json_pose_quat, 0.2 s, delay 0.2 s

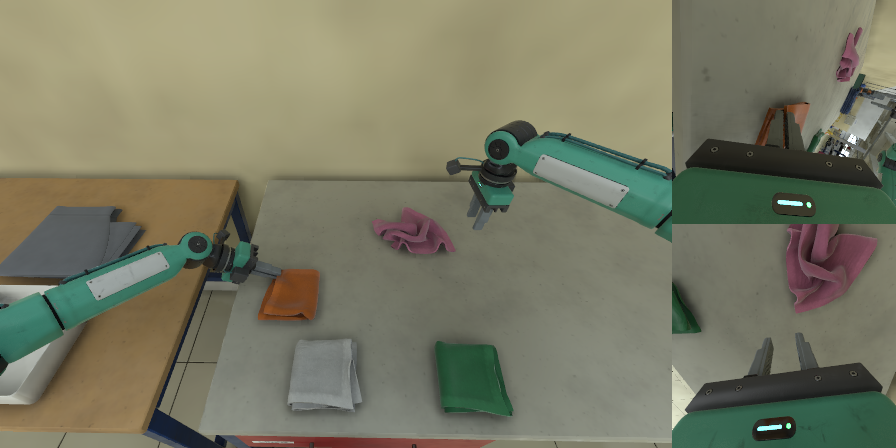R 652 -342 967, 0 -1 -100, 100 1 0, 34. L 592 160 826, 11 -80 -59, 9 -58 81, 4. Base. Head 0 46. Camera 136 0 1484, 69 0 -72, 0 -100 0
{"right": {"position": [0.652, -0.342, 0.967], "rotation": [0.001, 0.702, 0.712, -0.004], "gripper": 0.034}, "left": {"position": [0.592, 0.160, 0.826], "rotation": [0.453, 0.889, 0.065, 0.029], "gripper": 0.004}, "base": [0.000, 0.000, 0.000], "head": [-0.002, 0.799]}

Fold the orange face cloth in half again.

{"left": {"position": [0.588, 0.175, 0.826], "gripper": 0.000}}
